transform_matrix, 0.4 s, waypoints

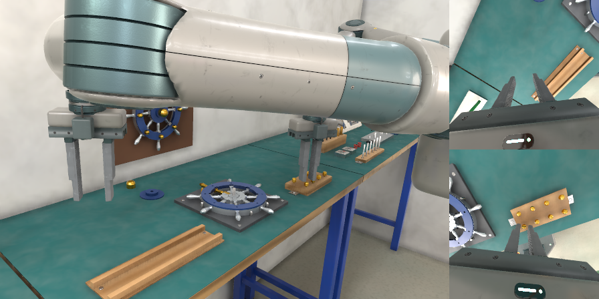R 422 -49 831, 0 0 -100, -46 -89 0, 20. L 575 514 893, 0 0 -100, -67 -74 0, 48. Base. Camera -37 809 1186, 65 -71 -29, -73 -68 4
right matrix: 0.890 -0.455 -0.004 0.422 -0.455 -0.890 0.000 -0.049 -0.004 0.002 -1.000 0.831; gripper: 0.020
left matrix: 0.740 -0.672 0.004 0.575 -0.672 -0.740 0.000 0.514 0.003 -0.003 -1.000 0.893; gripper: 0.048
base: 0.000 0.000 0.000

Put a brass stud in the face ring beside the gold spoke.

right matrix: 0.890 -0.455 -0.004 0.422 -0.455 -0.890 0.000 -0.049 -0.004 0.002 -1.000 0.816
left matrix: 0.740 -0.672 0.004 0.575 -0.672 -0.740 0.000 0.514 0.003 -0.003 -1.000 0.892
